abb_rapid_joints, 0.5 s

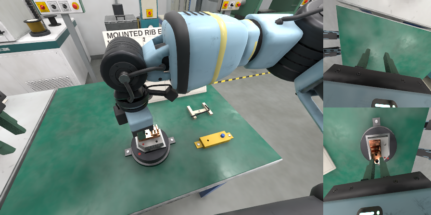R joints 139 11 -96 104 -74 84 -14, 415 20 90, 0 0 -100, -96 -27 0, 15. L joints 148 66 -95 124 110 -99 -23, 400 298 151, 0 -1 -100, 99 14 0, 40. Torso joints 345. Base. Head -8 46. Camera 214 -12 396, 69 -10 -72, -15 -99 0
T_ROB_R: MoveAbsJ [138.7,11.3,-95.5,104.1,-74.0,83.8,-14.2], vmax, fine, tool0;
T_ROB_R: g_MoveTo 14.9;
T_ROB_L: MoveAbsJ [147.8,66.0,-94.8,124.0,110.1,-99.4,-22.8], vmax, fine, tool0;
T_ROB_L: g_MoveTo 39.9;
Set_torso [344.7];
Set_base [0.0,0.0,0.0];
Set_head [-8.5,46.1];

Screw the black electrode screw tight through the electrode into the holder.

T_ROB_R: MoveAbsJ [134.3,11.5,-90.9,104.0,-77.3,88.4,-77.7], vmax, fine, tool0;
T_ROB_L: MoveAbsJ [147.9,66.0,-94.7,124.0,110.2,-99.5,-22.8], vmax, fine, tool0;
Set_torso [343.6];
Set_base [0.1,0.2,0.0];
